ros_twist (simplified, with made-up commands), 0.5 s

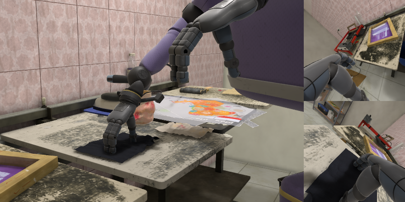R 341 -413 13, 2 1 -100, 87 49 2, 83, tips 17 -9 105, 26 92 107, 7 92 107. L 348 -9 252, 0 0 -100, -100 0 0, 83, tips 17 11 104, 26 -92 107, 7 -92 107. Camera 640 399 299, -43 -89 -19, -90 43 0

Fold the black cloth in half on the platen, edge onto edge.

right_twist: {linear: {x: 0.001, y: 0.001, z: 0.056}, angular: {x: 0.00, y: 0.00, z: 0.00}}
right_gripper: {position: 0.083}
right_thumb: {thumb_x: 0.000, thumb_y: -0.021, thumb_z: -0.003}
right_index: {index_x: 0.000, index_y: 0.002, index_z: 0.000}
right_middle: {middle_x: 0.000, middle_y: 0.002, middle_z: 0.000}
left_twist: {linear: {x: 0.000, y: -0.001, z: 0.000}, angular: {x: 0.00, y: 0.00, z: 0.00}}
left_gripper: {position: 0.083}
left_thumb: {thumb_x: 0.000, thumb_y: 0.000, thumb_z: 0.000}
left_index: {index_x: 0.000, index_y: 0.000, index_z: 0.000}
left_middle: {middle_x: 0.000, middle_y: 0.000, middle_z: 0.000}
